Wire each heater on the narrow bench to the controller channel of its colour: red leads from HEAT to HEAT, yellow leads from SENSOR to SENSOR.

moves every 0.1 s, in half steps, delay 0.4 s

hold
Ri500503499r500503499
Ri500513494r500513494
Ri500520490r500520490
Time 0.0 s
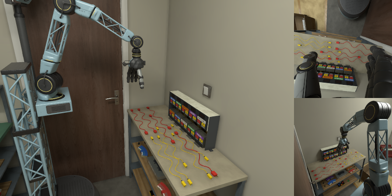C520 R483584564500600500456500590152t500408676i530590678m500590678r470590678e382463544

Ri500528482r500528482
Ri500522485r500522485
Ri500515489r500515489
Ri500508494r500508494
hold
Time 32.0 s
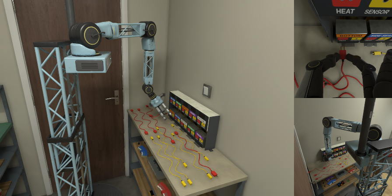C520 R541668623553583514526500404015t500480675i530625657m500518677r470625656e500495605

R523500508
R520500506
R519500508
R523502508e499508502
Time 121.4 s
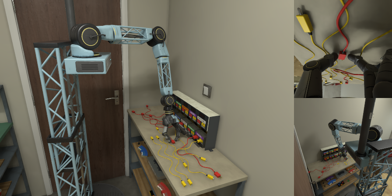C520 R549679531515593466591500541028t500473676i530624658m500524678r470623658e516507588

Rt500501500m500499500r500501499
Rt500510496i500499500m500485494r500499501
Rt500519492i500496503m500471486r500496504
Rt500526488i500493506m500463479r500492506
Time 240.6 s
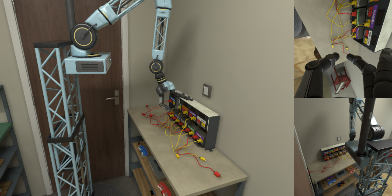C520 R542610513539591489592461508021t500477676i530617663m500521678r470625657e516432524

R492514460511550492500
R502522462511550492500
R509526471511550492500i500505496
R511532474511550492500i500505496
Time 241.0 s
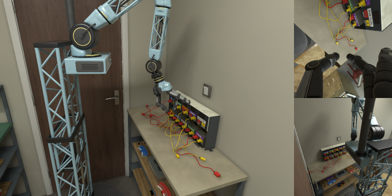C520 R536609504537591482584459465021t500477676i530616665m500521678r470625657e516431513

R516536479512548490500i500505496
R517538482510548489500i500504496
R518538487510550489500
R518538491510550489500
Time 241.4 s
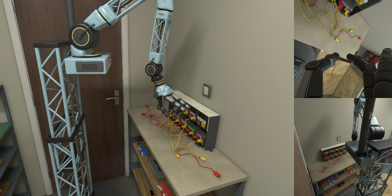C520 R537614497534591476561459433021t500477676i530620662m500521678r470625657e520437505

R518540491510550489500
R518540491508550489500
R517540493508550489500e519548469
R515542497508548489500e518550466
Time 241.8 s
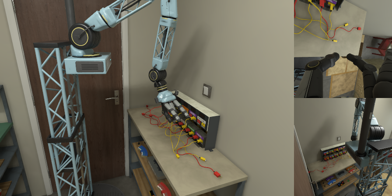C520 R540623493531591471528462412021t500477676i530624658m500521678r470625657e525447498

R514542496507548486500e518550471
R515542497507550486500
R514542499507550486500
R513542498507548488500
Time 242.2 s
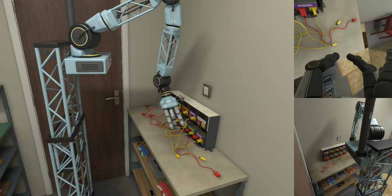C520 R544630492527590467495467406021t500477676i530624657m500521678r470625657e528454494

R512542499507548486500
R512544499506550485500
R510544498506550485500
R509544500505550487500
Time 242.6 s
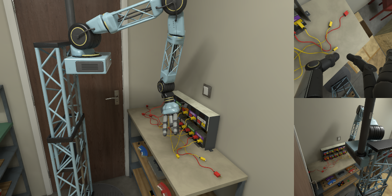C520 R547640491522590462457475414021t500477676i530624657m500521678r470625657e532465489

R507544499503548486500
R506544501503546486500
R506544501503544486500
R504544500502536488500
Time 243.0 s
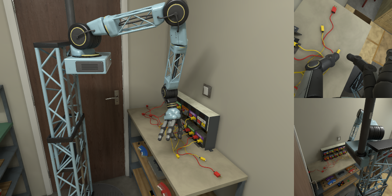C520 R550651490516590459422486439021t500477676i530624657m500521678r470625657e535480483

R503542499500526491500
R500536500501516494500
R502528501502508496500
R500518500501504498500
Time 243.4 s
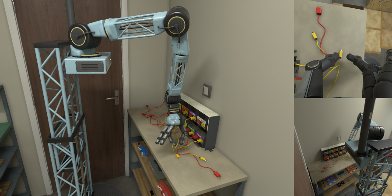C520 R551660491510589456405496470021t500477676i530624657m500521678r470625657e536492480

R501510498
R500508500
hold
hold
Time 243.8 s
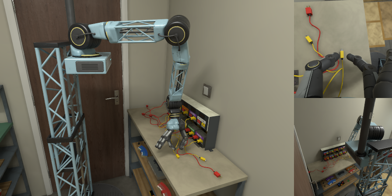C520 R551667491509589456402500480021t500477676i530624657m500521678r470625657e537498480

R498500499
hold
hold
R501514503
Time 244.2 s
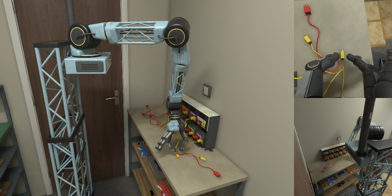C520 R551669490509589456402500481021t500477676i530624657m500521678r470625657e537500480

R502530505
R500536504
R501534503e501534498
R500526500
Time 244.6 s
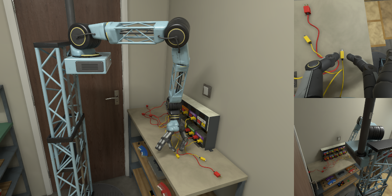C520 R551670490509589456402500481021t500477676i530624657m500521678r470625657e537501480

R500520500
R500512500
R499508502
R500506500500502500500
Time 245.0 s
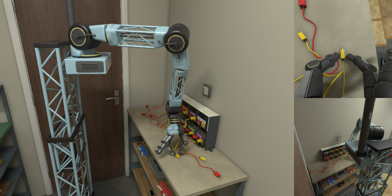C520 R551677491508589456402500481021t500477676i530624657m500521678r470625657e537508480

Rt500499500
hold
hold
Rt500502501m500497501
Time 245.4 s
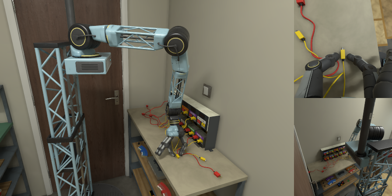C520 R552679491509589455402500481021t500477676i530624657m500521678r470625657e537509481

Rt500503501m500496500
Rm500495500
Rt500504500m500494500
Rt500505500
Rt500505498i500499501m500493497r500499501
Rt500515494i500495505m500479490r500494505
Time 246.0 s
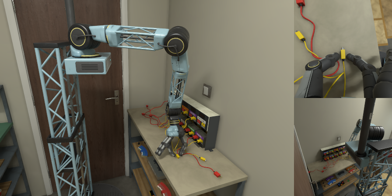C520 R552679491509589455402501482018t500478676i530624657m500520678r470625657e537509481

Rt500524489i500493506m500467481r500493506
Rt500526488i500493506m500465480r500492506
Ri500492506r500492506
R496506498i500492506r500492506
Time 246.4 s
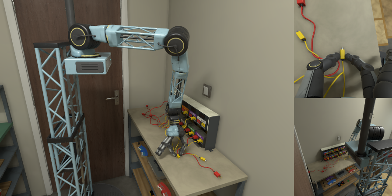C520 R552679491509589455402501482010t500480676i530624657m500514678r470624657e537509481

Ri500492506r500492505
Ri500492505r500492505
Ri500492505r500492505
Ri500493504r500492505
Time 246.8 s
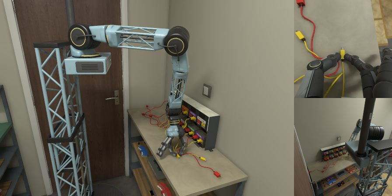C520 R552679491509589455402501482007t500482675i530616665m500513677r470615665e537510481

Ri500493504r500492505
hold
Ri500514491r500514490
Ri500515490
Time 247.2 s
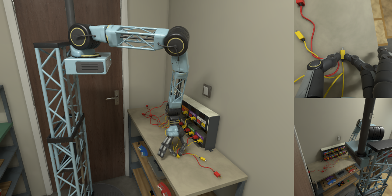C520 R552679491509589455402500481007t500482675i530607670m500513677r470610668e537510481

Ri500515490r500514489
Rt500520491i500510492r500511490
Ri500510491r500507494
Ri500506495r500503497
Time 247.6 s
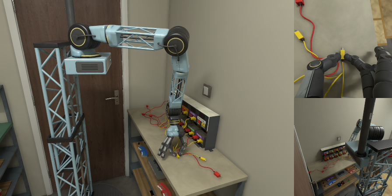C520 R551679491508589455402500482007t500483675i530608670m500513677r470613666e537510481

Ri500505495
hold
hold
hold
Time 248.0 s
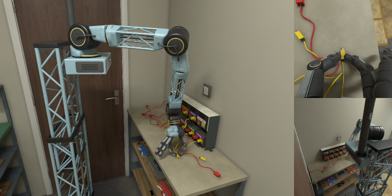C520 R551679491509589455402501482007t500483675i530621660m500513677r470626655e537510481

R500500496
R500490491
R503476486499494502500
R504460484500488500500
R504450480500480500500
R506442476500472500500
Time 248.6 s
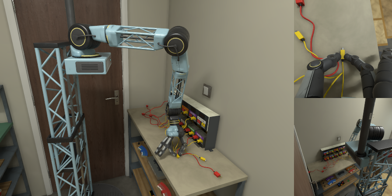C520 R551679491509589455402500482007t500482675i530620661m500512677r470626655e537509481

R507438479500462500500
R508436484500456500500
R513436493499450502500
R514438503499448502500
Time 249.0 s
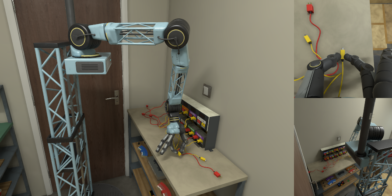C520 R553670487514589457405500470007t500482675i530620661m500512677r470626655e537501478

R515444519500448500500
R514448533500448500500
R512454541502448501500
R512460545502448501500
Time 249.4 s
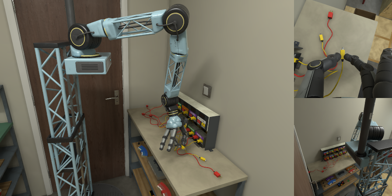C520 R555656484527589464421500439007t500482675i530620661m500512677r470626655e534485476

R511462547500446500500
R516462547501446498500
R524464544503448499500
R533468540502448501500
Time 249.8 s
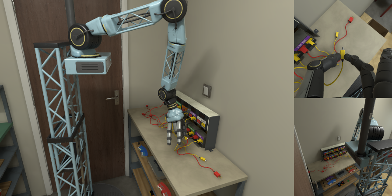C520 R559644493540589479455500411007t500482675i530620661m500512677r470626655e531471477

R545482535502450501500
R555494529500454500500
R552504521501462498500
R546510515503470499500
